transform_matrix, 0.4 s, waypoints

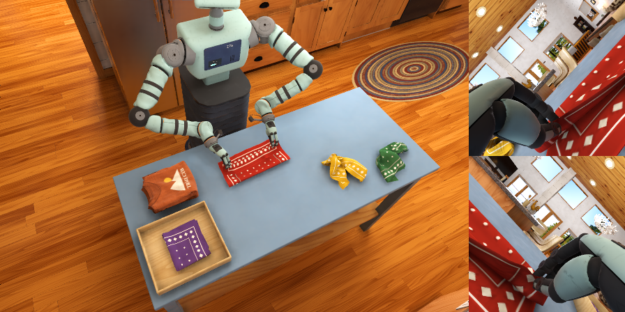R 501 -165 881, 56 9 -82, 81 13 57, 0, tips 13 36 103, 19 45 105, 4 45 105. L 478 95 874, 57 -7 -82, -81 10 -57, 0, tips 13 -35 103, 17 -47 105, 3 -46 104. Base. Camera 1203 -503 2098, -50 27 -82, 43 90 3
right matrix: -0.160 0.811 0.563 0.501 0.987 0.132 0.091 -0.165 -0.001 0.570 -0.821 0.881; gripper: 0.000; thumb: 0.013 0.036 0.103; index: 0.019 0.045 0.105; middle: 0.004 0.045 0.105
left matrix: -0.120 -0.815 0.567 0.478 -0.993 0.097 -0.071 0.095 0.002 -0.572 -0.820 0.874; gripper: 0.000; thumb: 0.013 -0.035 0.103; index: 0.017 -0.047 0.105; middle: 0.003 -0.046 0.104
base: 0.000 0.000 0.000

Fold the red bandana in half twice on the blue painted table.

right matrix: -0.159 0.844 0.512 0.521 0.987 0.135 0.085 -0.163 0.003 0.519 -0.855 0.905; thumb: 0.015 0.051 0.097; index: 0.017 0.034 0.100; middle: 0.004 0.041 0.102
left thumb: 0.015 -0.049 0.097; index: 0.017 -0.035 0.100; middle: 0.003 -0.042 0.102
